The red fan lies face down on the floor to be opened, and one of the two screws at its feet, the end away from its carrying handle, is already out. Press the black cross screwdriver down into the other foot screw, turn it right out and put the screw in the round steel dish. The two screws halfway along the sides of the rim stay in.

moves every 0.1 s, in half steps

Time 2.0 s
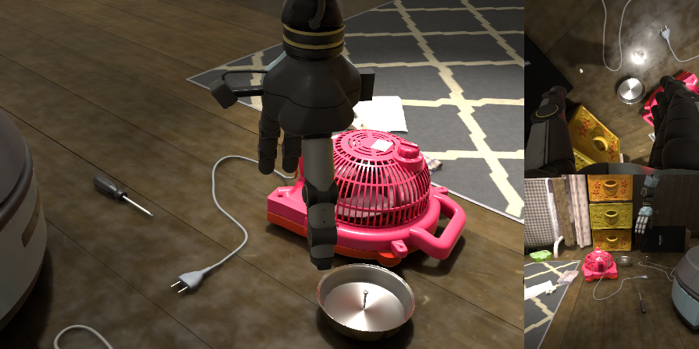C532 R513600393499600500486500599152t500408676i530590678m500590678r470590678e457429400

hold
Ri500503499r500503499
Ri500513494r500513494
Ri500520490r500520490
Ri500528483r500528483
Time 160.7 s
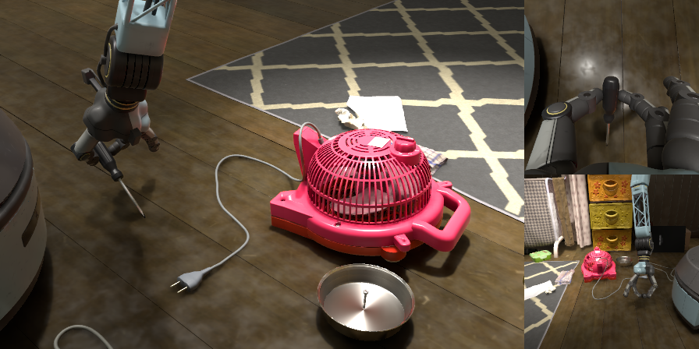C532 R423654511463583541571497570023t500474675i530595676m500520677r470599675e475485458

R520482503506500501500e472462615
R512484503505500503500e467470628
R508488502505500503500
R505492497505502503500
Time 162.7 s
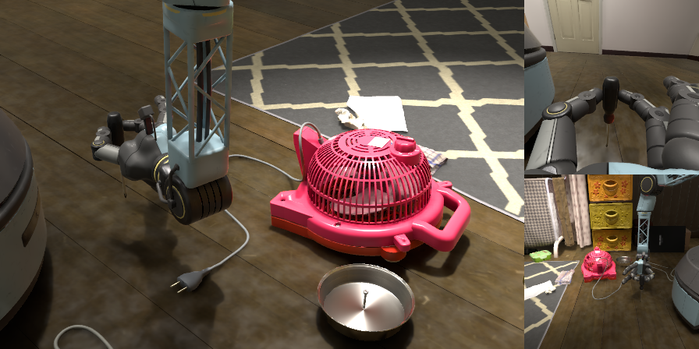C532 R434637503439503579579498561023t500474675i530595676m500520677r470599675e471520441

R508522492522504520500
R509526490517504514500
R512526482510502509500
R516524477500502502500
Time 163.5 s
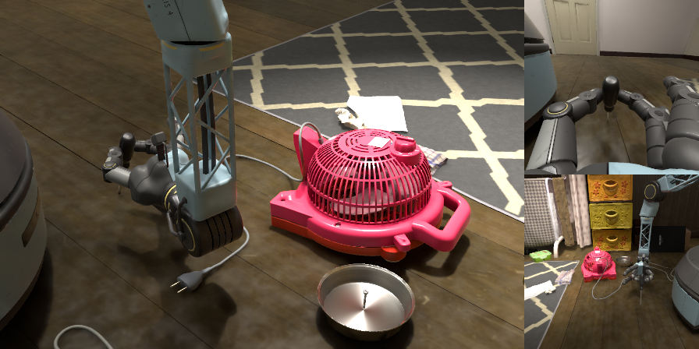C532 R440644495441503581581500559020t500475675i530595676m500518676r470599675e468529435

R507498489468500478500e531406526
R506496493468500478500e526404529
R503496497469498476500e522404536
R502496499467498475500
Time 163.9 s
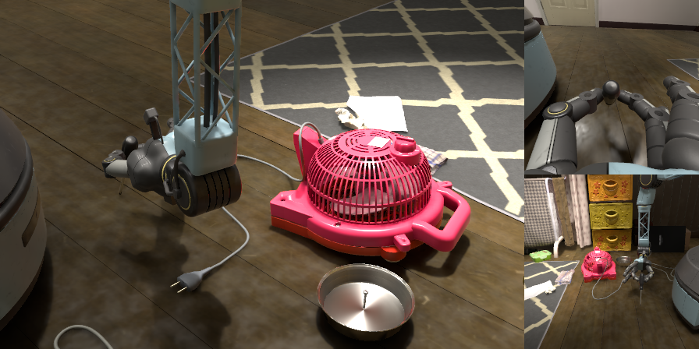C532 R441645494444530577581500559019t500476675i530595676m500518676r470599675e474510440

R500494498466500477500
R500492500468500478500
R500494502468498478500
R499494504468498478500
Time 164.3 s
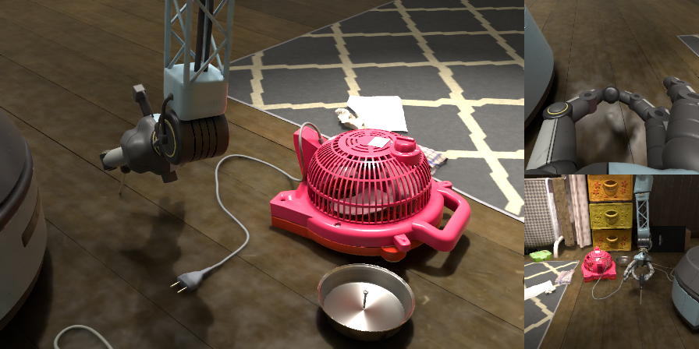C532 R441644494451555568581500559019t500476675i530595676m500518676r470599675e476492448

R499494504468500478500
R497494503469500476500e493430548
R497496503469498476500
R497496503468498478500
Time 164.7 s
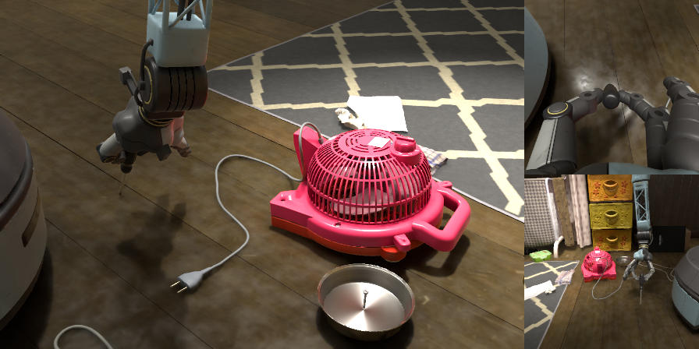C532 R441644494462576553581499559019t500476675i530595676m500518676r470599675e475477457

R497496503468500478500
R497494505468500478500e485446544
R497494505470500478500e478456565
R495496505472500481500
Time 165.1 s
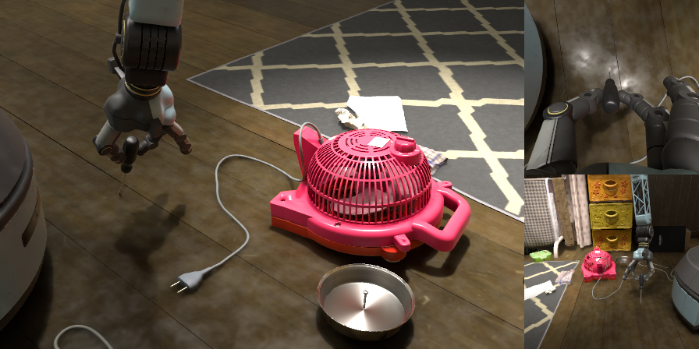C532 R441643495475590536581499559019t500476675i530595676m500518676r470599675e471466466

R495498503479500487500
R497498503486498490500
hold
hold
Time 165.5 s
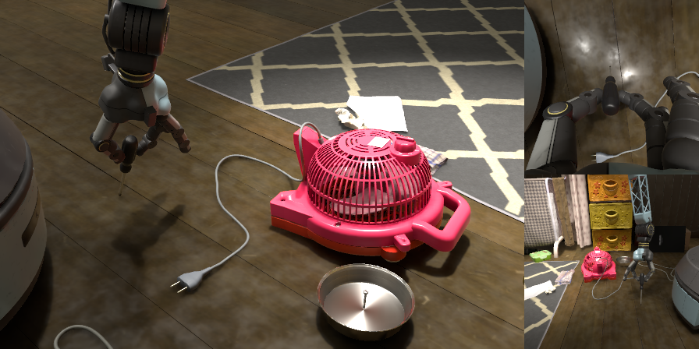C532 R440643495480594528581500559019t500476675i530595676m500518676r470599675e467462478

hold
hold
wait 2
R500496500
R500490500e502490490
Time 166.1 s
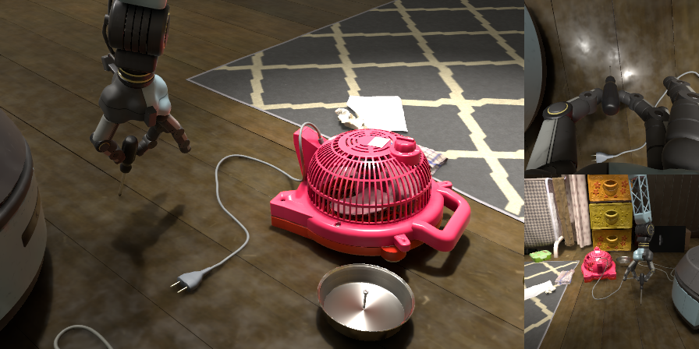C532 R440643495480594528581500559019t500476675i530595676m500518676r470599675e467462478

R500472500
R500456500500502502500
R503462503497504505500e500460473
R511478505494508509500e504478466
